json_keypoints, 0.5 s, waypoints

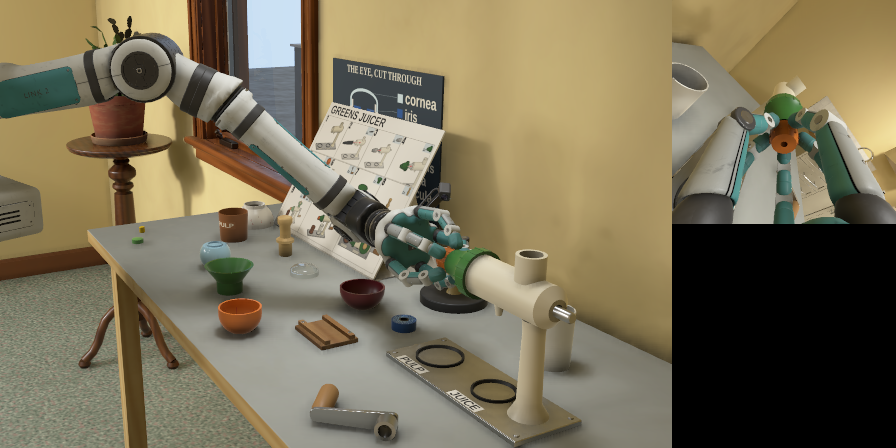R 424 -749 160, -31 -95 0, -95 30 -5, 32, tips 0 -23 147, 21 -7 148, 15 19 147, -14 19 147, -23 -7 147. Base. Camera -476 -1385 532, 70 66 -28, 69 -73 0
{"arm": {"points": [460.8, -634.9, 159.9, 448.7, -757.0, 161.7, 399.7, -741.3, 159.0], "thumb": [0.0, -23.2, 147.3], "index": [21.1, -7.1, 147.6], "middle": [14.6, 19.1, 147.1], "ring": [-14.1, 19.5, 147.5], "little": [-22.9, -7.2, 147.3]}, "base": [0.0, 0.0, 0.000]}

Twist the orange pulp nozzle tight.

{"arm": {"points": [460.3, -635.9, 159.4, 431.3, -752.5, 175.4, 416.3, -748.0, 145.1], "thumb": [0.0, -12.4, 142.1], "index": [8.2, -2.7, 140.0], "middle": [6.1, 8.5, 140.5], "ring": [-8.0, 10.6, 140.7], "little": [-9.9, -3.0, 140.5]}, "base": [0.0, -0.1, 0.000]}
